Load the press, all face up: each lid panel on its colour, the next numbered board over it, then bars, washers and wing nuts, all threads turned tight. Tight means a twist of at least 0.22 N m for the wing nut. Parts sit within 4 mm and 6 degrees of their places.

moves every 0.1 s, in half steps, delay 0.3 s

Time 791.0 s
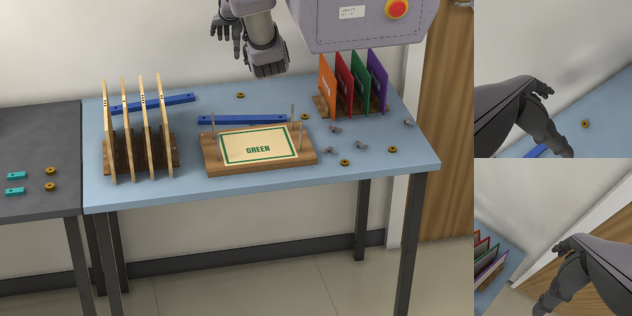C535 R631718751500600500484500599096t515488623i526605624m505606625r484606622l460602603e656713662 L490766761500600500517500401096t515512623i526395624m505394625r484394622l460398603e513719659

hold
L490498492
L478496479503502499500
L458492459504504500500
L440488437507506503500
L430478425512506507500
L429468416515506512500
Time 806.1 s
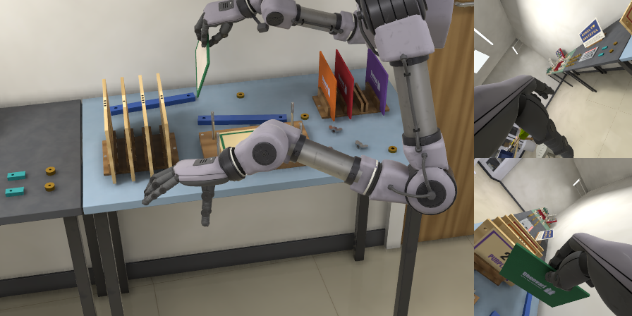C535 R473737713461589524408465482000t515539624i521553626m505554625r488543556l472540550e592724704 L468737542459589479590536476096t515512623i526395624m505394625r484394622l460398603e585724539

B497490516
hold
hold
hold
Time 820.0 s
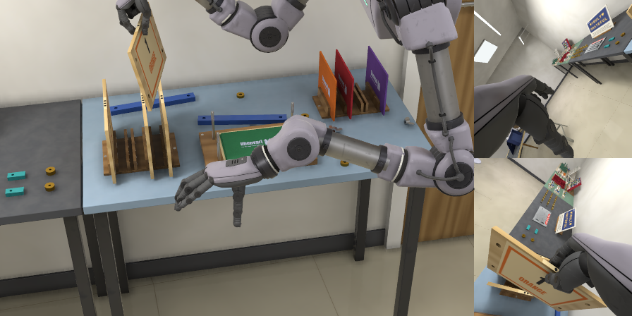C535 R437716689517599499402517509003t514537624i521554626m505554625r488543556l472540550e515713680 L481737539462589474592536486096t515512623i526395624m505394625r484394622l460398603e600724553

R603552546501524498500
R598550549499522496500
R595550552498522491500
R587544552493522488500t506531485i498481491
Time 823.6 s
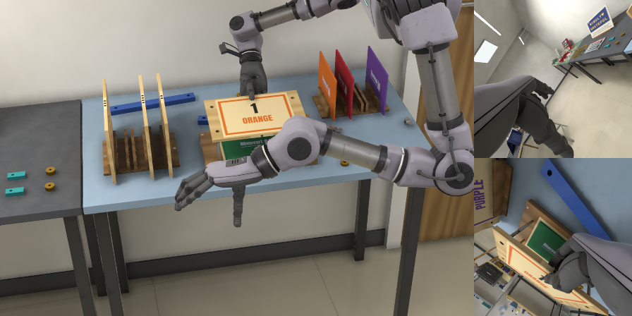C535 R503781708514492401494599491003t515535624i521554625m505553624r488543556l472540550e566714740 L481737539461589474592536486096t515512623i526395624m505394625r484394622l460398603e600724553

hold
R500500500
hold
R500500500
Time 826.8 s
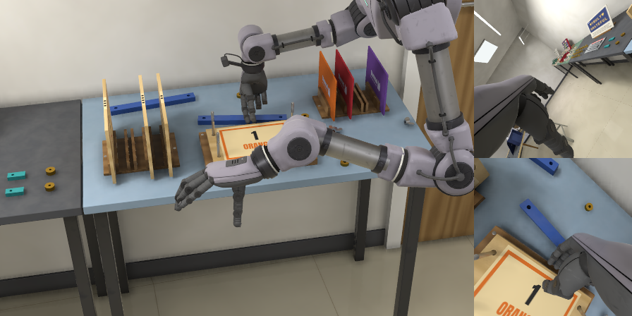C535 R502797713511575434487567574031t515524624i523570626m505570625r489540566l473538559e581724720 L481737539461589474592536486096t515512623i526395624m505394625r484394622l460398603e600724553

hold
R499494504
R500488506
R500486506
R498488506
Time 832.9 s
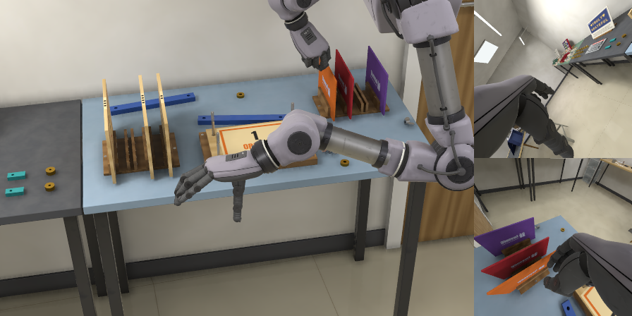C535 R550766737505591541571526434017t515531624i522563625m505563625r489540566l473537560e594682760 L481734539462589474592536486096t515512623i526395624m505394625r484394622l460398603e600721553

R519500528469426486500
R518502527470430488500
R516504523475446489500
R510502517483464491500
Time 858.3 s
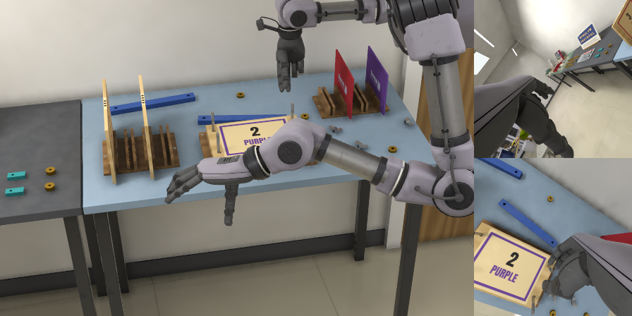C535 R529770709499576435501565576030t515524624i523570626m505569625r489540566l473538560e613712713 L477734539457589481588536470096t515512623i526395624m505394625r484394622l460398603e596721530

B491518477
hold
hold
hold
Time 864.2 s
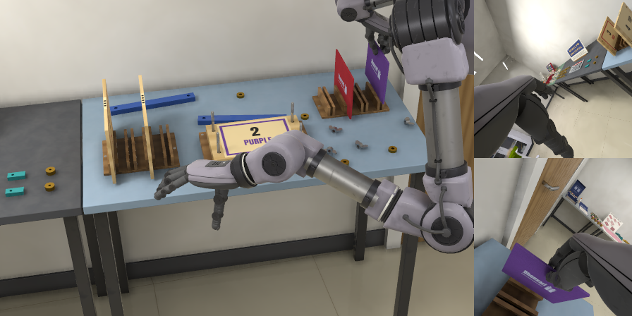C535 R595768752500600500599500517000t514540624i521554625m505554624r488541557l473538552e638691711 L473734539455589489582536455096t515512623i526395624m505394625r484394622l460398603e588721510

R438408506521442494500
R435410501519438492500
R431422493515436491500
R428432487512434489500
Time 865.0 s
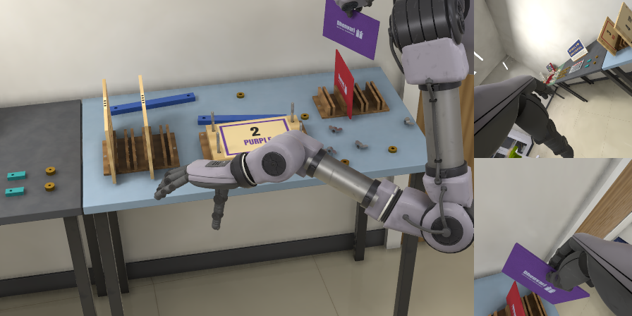C535 R572736754500597524559481579000t514540624i521554625m505554624r488543555l472540551e639686714 L473734539455589489582536455096t515512623i526395624m505394625r484394622l460398603e588721510

R426486452499432489500
R431492449499434492500
R433496446502434494500
R436500442505434494500
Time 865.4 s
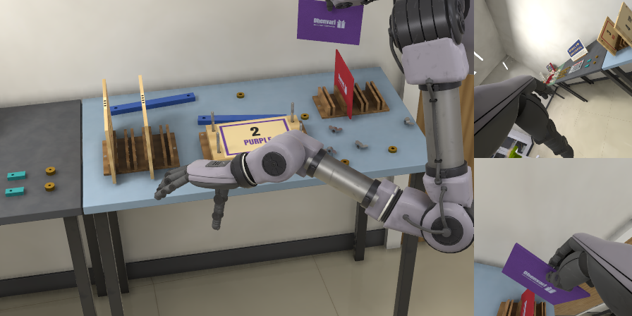C535 R558730749498597523518478596000t514540624i521554625m505554624r488543555l472540551e637694709 L473734539455589489582536455096t515512623i526395624m505394625r484394622l460398603e588721510

R441504439508436494500
R445508437509434495500
R449512435513434497500
R452514432515436497500
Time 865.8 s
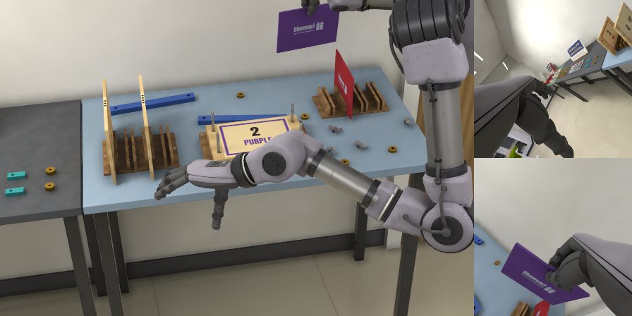C535 R541728736494597523462477590000t514540624i521554625m505554625r488543555l472540551e634705699 L473734539455589489582536455096t515512623i526395624m505394625r484394622l460398603e588721510

R453516428517438498500t504521491
R456518428516440500500
R464518434517444501500
R468518438517450504500
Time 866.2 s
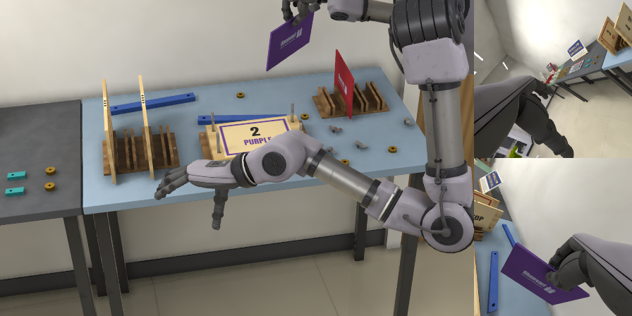C535 R531729724487595527428472563000t514540624i521554625m505554625r488543555l472540551e634714686 L473734539455589489582536455096t515512623i526395624m505394625r484394622l460398603e588721510

R476516450515462504500
R485514467509474502500
R493508484503486503500
hold
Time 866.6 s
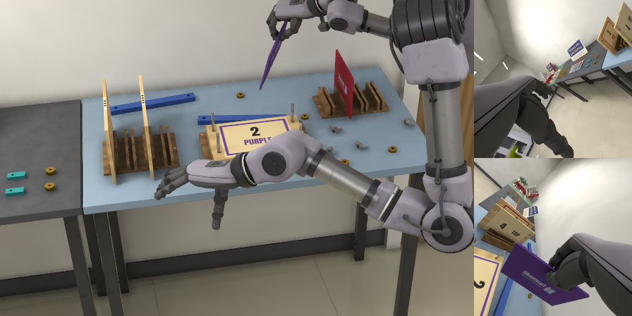C535 R522732709474591532408466522000t515540624i521554625m505554624r488543555l472540551e632721671 L473734539455589489582536455096t515512623i526395624m505394625r484394622l460398603e588721510

hold
hold
B501499501
B503493507
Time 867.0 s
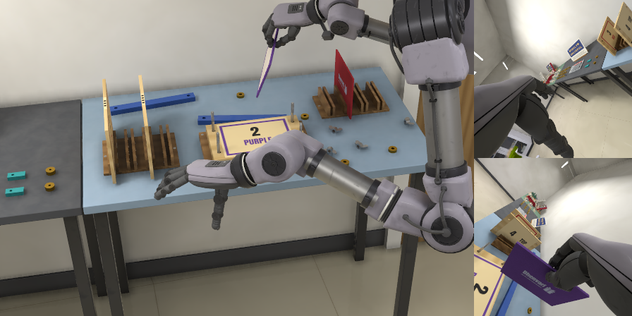C535 R519734703467588534407464505000t515540624i521554625m505554625r488543555l472540551e632721667 L473734539455589489582536455096t515512623i526395624m505394625r484394622l460398603e588721510

B508483517
B515471528
B521460538
R497498503500498500500 B525452547
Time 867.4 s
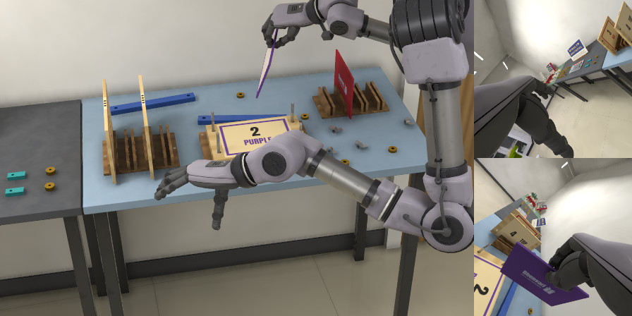C535 R518734704467588533407464504000t515540624i521554625m505554625r488543555l472540551e631721669 L473734538455589489582536456096t515512623i526395624m505394625r484394622l460398603e589721511

B528448552
B529447554
R499498501500500500500 B528448552
B526451548
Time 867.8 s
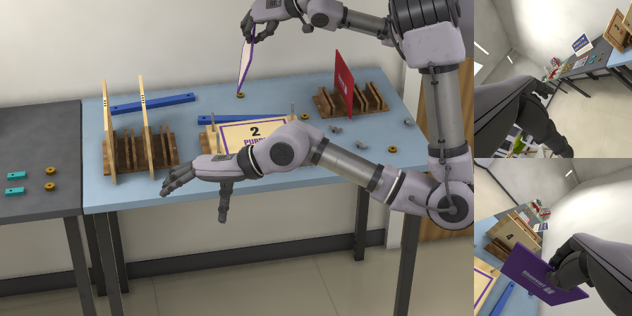C535 R502734712463588529407464493000t515540624i521554625m505554625r488543555l472540551e619721689 L475734543456589484586536465096t515512623i526395624m505394625r484394622l460398603e594721527

B522458542
B517468532
B511479521
B505491509
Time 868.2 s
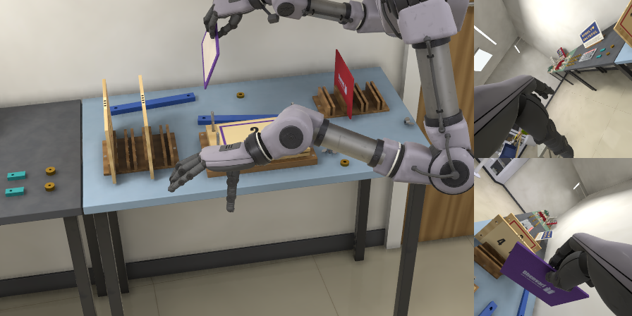C535 R480734719460589524409464480000t515540624i521554625m505554625r488543555l472540551e596721717 L478734548459589478590536477096t515512623i526395624m505394625r484394622l460398603e598721553

hold
hold
hold
hold
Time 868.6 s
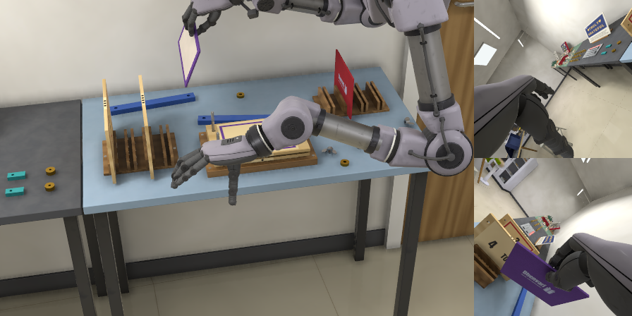C535 R466734723458588520411464472000t515540624i521554625m505554625r488543555l472540551e585721728 L479734552461589475592536486096t515512623i526395624m505394625r484394622l460398603e598721564

hold
hold
R505506497492506495500
R511512496481512488500
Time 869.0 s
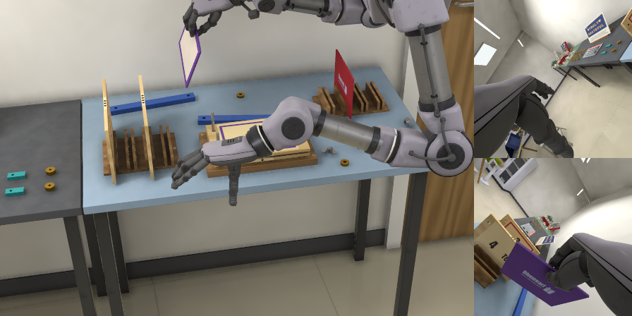C535 R466734722458589520411464472000t515540624i521554625m505554625r488543555l472540551e585721727 L479734552461589474592536485096t515512623i526395624m505394625r484394622l460398603e598721564

R520520498472520480500
R527528502467530468500
R535532512472536461500
R538532524478538455500
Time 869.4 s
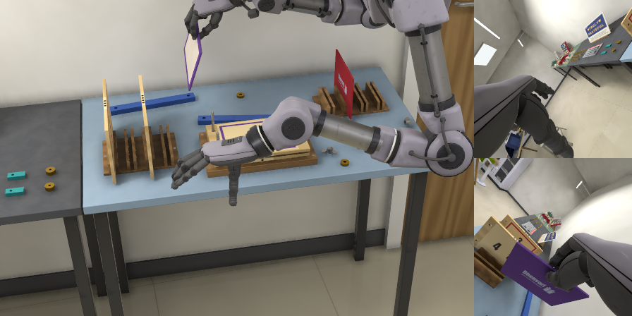C535 R468736721465593513407467481000t515540624i521554625m505554625r488543555l472540551e585721727 L479734552461589474592536485096t515512623i526395624m505394625r484394622l460398603e598721564

R539534537485538451500
R533534543488538449500
R527536537485538448500
R522536533481540449500
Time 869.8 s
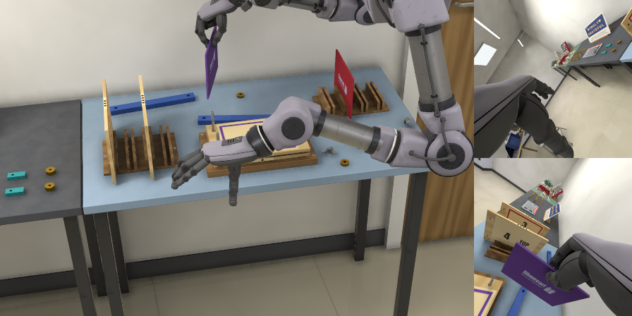C535 R476743724492600500401492509000t515540624i521554625m505554625r488543555l472540551e582721731 L479734552461589474592536485096t515512623i526395624m505394625r484394622l460398603e598721564

R518534526479540452500
R515532521476542456500
R514532515471544459500
R512528509470542462500
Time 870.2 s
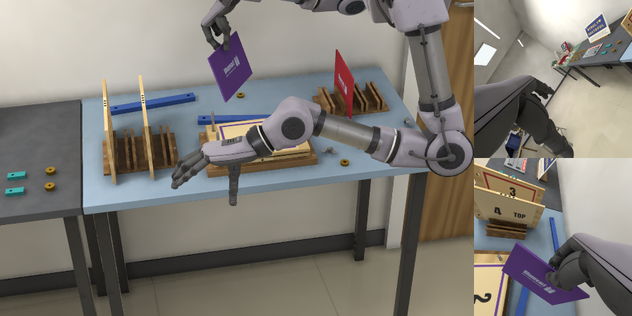C535 R484751731528595485412531535000t515540624i521554625m505554625r488543555l472540551e571718740 L479734552461589474592536485096t515512623i526395624m505394625r484394622l460398603e598721564

R514528503469542463500
R514530496463542466500
R518530487461542470500
R521534476458542472500
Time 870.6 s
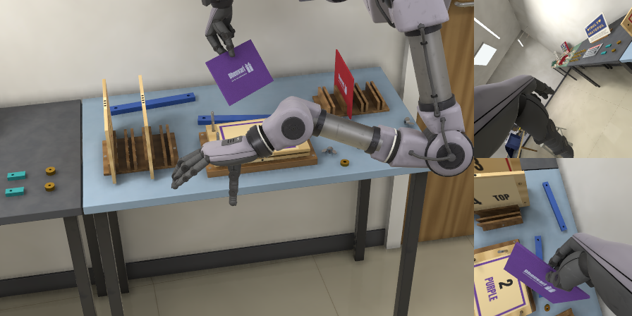C535 R488758733547573450446568549000t515540624i521554625m505554624r488543555l472540551e563713749 L479734552461589475592536485096t515512623i526395624m505394625r484394622l460398603e598721564

R527540459457540475500
R532544444456540477500
R540548427459536482500
R542548419464530487500
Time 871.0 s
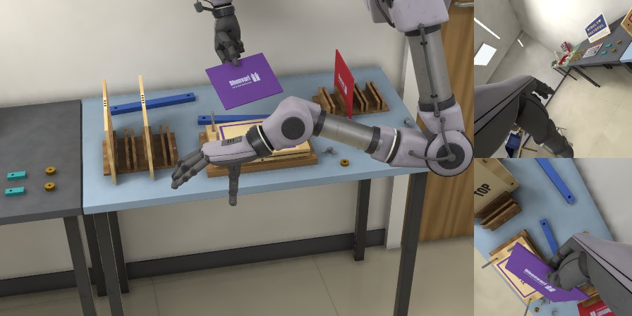C535 R492764728539542418479591537000t515540624i521554625m505554624r488543555l472540551e561708754 L479734552461589475592536485096t515512623i526395624m505394625r484394622l460398603e598721564

R535538430474520492500
R524524451485512498500
R513512478495506499500t502521492m500490495
hold
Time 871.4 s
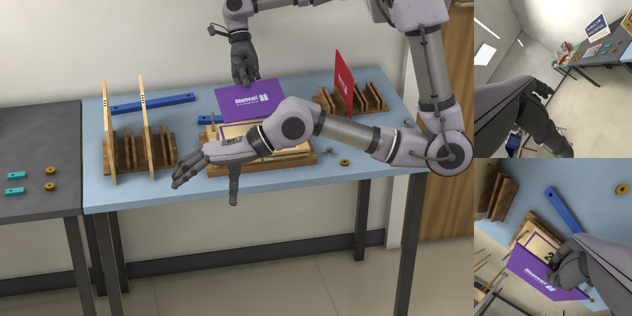C535 R499772714522515404496599514000t515539624i521554625m505554624r488543555l472540551e568712750 L479734552461589474592536485096t515512623i526395624m505394625r484394622l460398603e598721564

hold
hold
hold
R499498498
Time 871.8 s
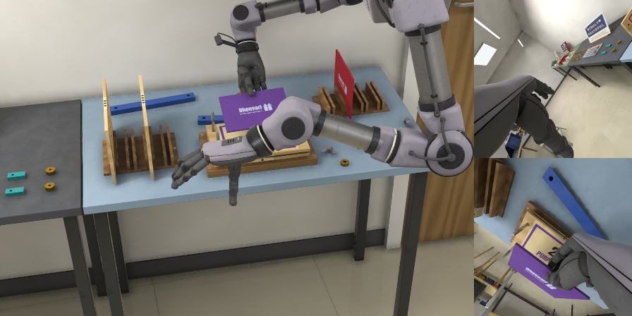C535 R502775707516508402499600508000t515539624i521554625m505553624r488543555l472540551e572714747 L479734552461589474592536485096t515512623i526395624m505394625r484394622l460398603e598721564

R501498497
R502500499
hold
hold
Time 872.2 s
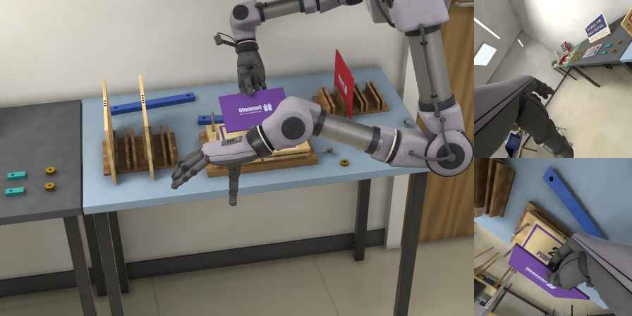C535 R502775707516508402499600508000t515539624i521554625m505553624r488543555l472540551e572714747 L479734552461589474592536485096t515512623i526395624m505394625r484394622l460398603e598721564

hold
R500510500
R500522500501500502500
R499538498503500505500t503522490m500491495
R499550498504500507500
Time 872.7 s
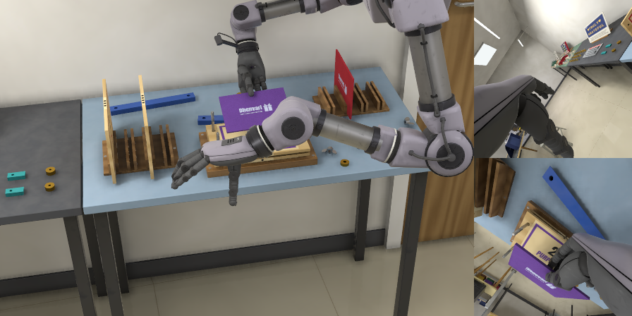C535 R502775707516508402499600508000t515539624i521554625m505553624r488543555l472540551e572714747 L479734552461589474592536485096t515512623i526395624m505394625r484394622l460398603e598721564

R499550498503500505500
R499542498505500504500t502517494i499491497m500493497
R502526499509500504500t501506498i500497499m500498499
R502512499515500502500t500499500i500501500m500501500
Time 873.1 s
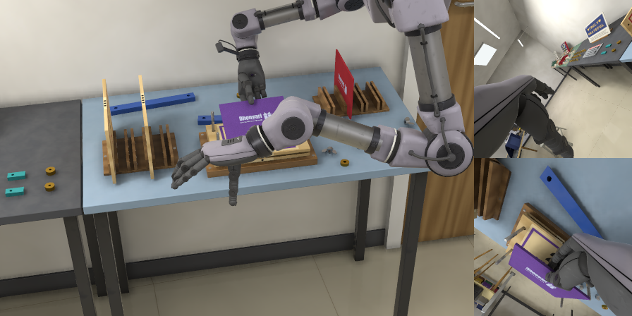C535 R502783707516510402496599509000t515539624i521554625m505553624r488543555l472540551e571717742 L479734552461589474592536485096t515512623i526395624m505394625r484394622l460398603e598721564

R501502497523500500500
R501496495531502500500i500501500m500501500
R503492493533502501500t500499500i500501500m500501500
R503492493533500504500i500501500m500501500
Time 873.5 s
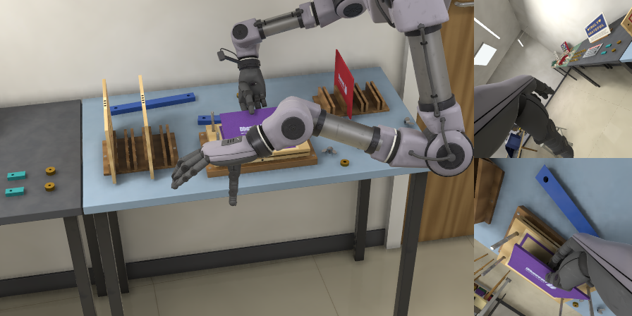C535 R502790706516515402493599514001t515538624i521554625m505554624r488543555l472540551e570719738 L479734552461589474592536485096t515512623i526395624m505394625r484394622l460398603e598721564

R500494493533500504500t500495500i500505500m500505500r500500501l500500501
R502498492534502503500t500492500i501508500m500510500r500499505l500499504
R502500492534502506500t500491500i501509500m500512500l501498505
R502502492534500506500t501500500i500501500m500502500r500499505l501498506
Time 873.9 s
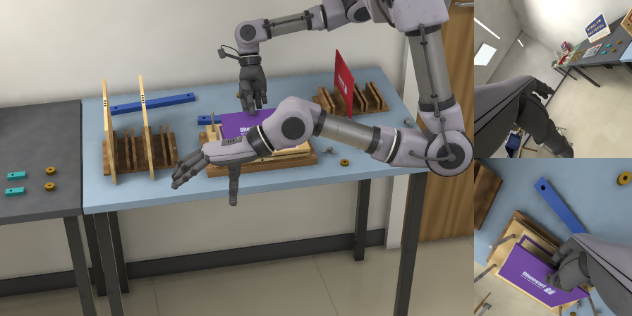C535 R503789706515540410492592539005t515536624i521556625m505556625r488543555l472540551e577721733 L479734552461589474592536485096t515512623i526395624m505394625r484394622l460398603e598721564

R502504492534500506500t500499500i500501500m500500501r500499505
R500504493534500506500t500497500i500503500m500502501r500499505l500500503
R500504493535500505500t500492500i501508500m500506500r500499504l500500502
R501504495535498505500t500499500i500503500m500500499
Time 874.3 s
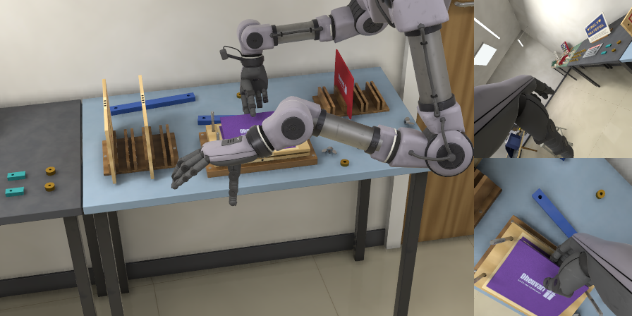C535 R503790705512563423489578562022t515529624i522565625m505567625r488542560l473538556e581724720 L479734552461589474592536485096t515512623i526395624m505394625r484394622l460398603e598721564

R499502498531498505500t500498500i500503500m500501500
R499504503525500503500t500496500i500504500m500504500
R498504508518500503500t500494500m500506500
R499504510i500502500m500505500
